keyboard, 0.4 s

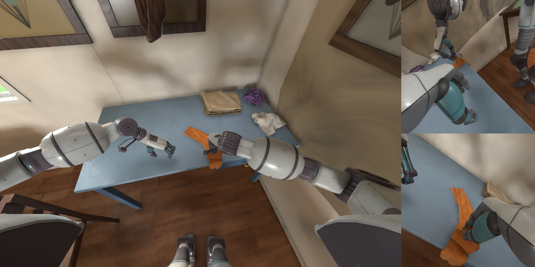R 73 668 397, 1 100 -3, -21 3 98, 0, tips 21 49 155, 30 67 156, 5 61 155. L -217 670 370, -1 100 -1, -100 -1 -3, 62, tips 21 -17 154, 29 -99 155, 6 -99 155. Base. Head 0 52. Camera 1542, 0 79 62, 100 0 0

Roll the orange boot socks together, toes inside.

R> d4 f3 s18 i9 j2
